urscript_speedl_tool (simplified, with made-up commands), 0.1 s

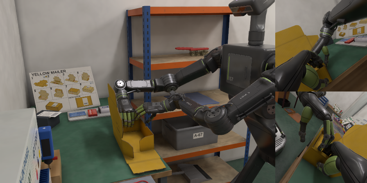R -55 513 1205, 5 99 -13, 31 -13 -94, 4, tips 16 39 123, 22 58 124, 4 58 123, -12 59 121, -26 59 109. L 13 481 1207, -49 84 24, 87 49 8, 50, tips 15 -15 124, 21 -80 125, 4 -79 125, -12 -80 121, -27 -81 110. Base. Camera 556, -1 27 96, 100 3 0

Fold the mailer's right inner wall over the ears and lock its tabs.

right: speedl(in_tool([0.000, 0.000, 0.000, 0.00, 0.00, 0.00]), a=5)
right: rq_move(255)
right: set_thumb([-0.001, -0.021, 0.010])
right: set_index([-0.002, 0.016, 0.005])
right: set_middle([-0.002, 0.011, 0.008])
right: set_ring([0.000, 0.000, 0.000])
right: set_little([0.000, 0.000, 0.000])
left: speedl(in_tool([0.000, 0.000, 0.000, 0.00, 0.00, 0.00]), a=5)
left: rq_move(124)
left: set_thumb([0.000, 0.000, 0.000])
left: set_index([0.000, 0.000, 0.000])
left: set_middle([0.000, 0.000, 0.000])
left: set_ring([0.000, 0.000, 0.000])
left: set_little([0.000, 0.000, 0.000])
set_base([0.000, 0.000, 0.00])
